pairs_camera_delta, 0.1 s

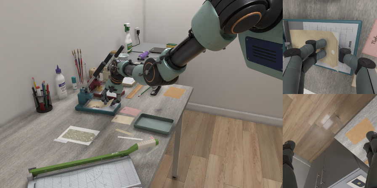R 407 -259 1250, 0 90 43, -92 17 -36, 126, tips 0 -75 146, 12 74 147, -12 74 147. L -168 43 1162, -32 72 62, 90 44 -5, 11, tips 0 14 146, 12 -14 147, -12 -14 147. Camera 587, 0 -90 -43

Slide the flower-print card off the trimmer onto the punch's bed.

R: position x=+0 y=+0 z=+0 rotation rx=+0.0 ry=+0.0 rz=+0.0 | L: position x=+0 y=+0 z=+0 grip=+5 thumb thumb_x=+0 thumb_y=+7 thumb_z=+0 index index_x=+0 index_y=-3 index_z=+0 middle middle_x=+0 middle_y=-3 middle_z=+0
